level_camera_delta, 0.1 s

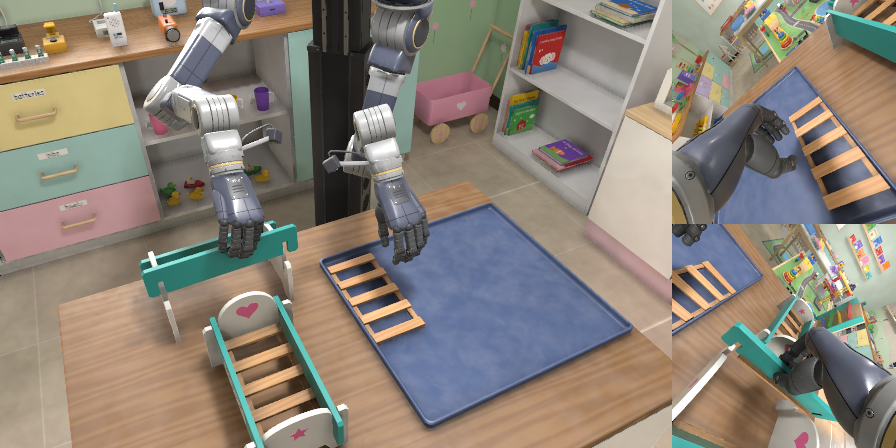R -168 663 725, -14 98 -10, 51 -1 -86, 4, tips 16 34 125, 21 53 126, 4 53 125, -13 51 122, -28 51 109. L 102 714 776, 0 100 0, -43 0 90, 35, tips 15 -23 124, 21 -73 125, 4 -71 125, -12 -72 122, -27 -74 109. Base. Camera 1609, -1 64 77, 100 1 0

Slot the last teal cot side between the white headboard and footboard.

R498513504500500500496t501520493i499488495m501497498r500497499l500500500 L500500500500500500501t500502500i499500500m501500500r500502500l500502500
